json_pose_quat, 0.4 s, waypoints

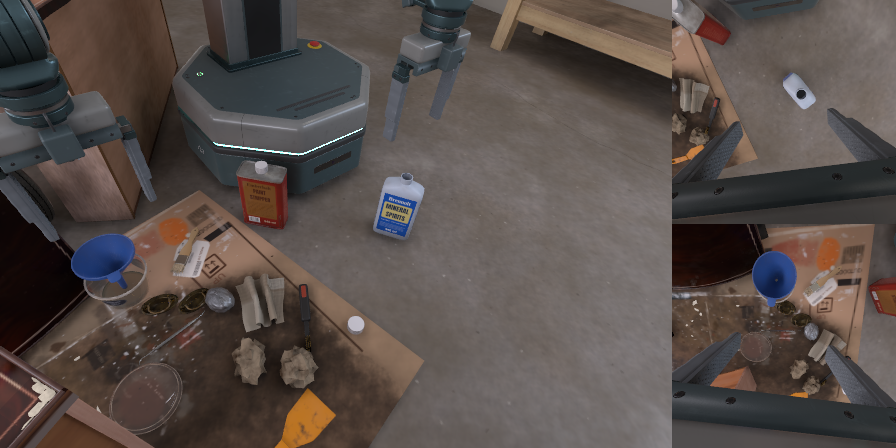R 387 -568 336, 0 0 -100, 0 100 0, 128. L 521 -18 371, 0 0 -100, 0 100 0, 128. Camera 880 -560 748, -47 47 -74, 64 77 8
{"right": {"position": [0.387, -0.568, 0.336], "rotation": [0.001, 0.000, -1.000, -0.001], "gripper": 0.128}, "left": {"position": [0.521, -0.018, 0.371], "rotation": [0.001, 0.000, -1.000, -0.001], "gripper": 0.128}}

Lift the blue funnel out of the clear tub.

{"right": {"position": [0.288, -0.607, 0.202], "rotation": [0.001, 0.000, -1.000, 0.000]}, "left": {"rotation": [0.001, 0.000, -1.000, 0.000]}}
